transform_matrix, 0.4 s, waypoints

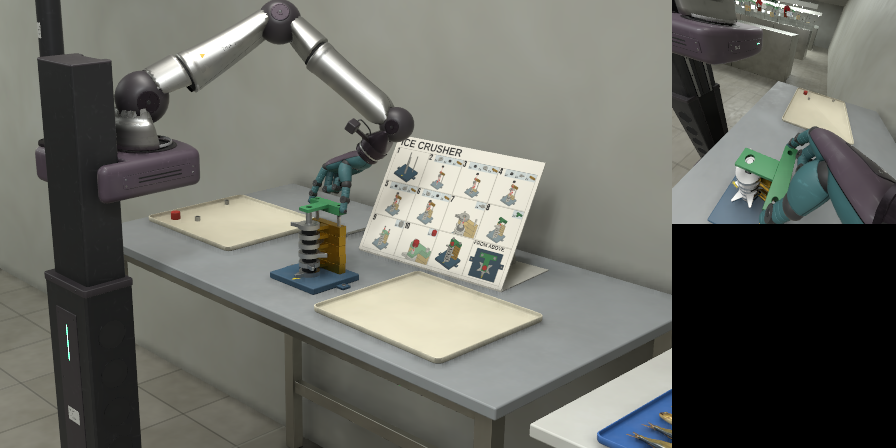R 372 -249 173, -42 1 -91, 1 100 0, 64, tips 15 -7 124, 14 99 125, 6 45 63, -10 43 56, -22 41 51. Base. Camera -1142 -1862 813, 66 69 -30, 72 -69 0
matrix: -0.906 0.007 -0.423 0.372 0.005 1.000 0.007 -0.249 0.423 0.004 -0.906 0.173; gripper: 0.064; thumb: 0.015 -0.007 0.124; index: 0.014 0.099 0.125; middle: 0.006 0.045 0.063; ring: -0.010 0.043 0.056; little: -0.022 0.041 0.051
base: 0.000 0.000 0.000

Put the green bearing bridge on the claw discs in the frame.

matrix: -0.906 0.007 -0.423 0.372 0.005 1.000 0.007 -0.249 0.423 0.004 -0.906 0.168; gripper: 0.048; thumb: 0.016 0.025 0.126; index: 0.016 0.067 0.127; ring: -0.010 0.043 0.055; little: -0.021 0.041 0.051
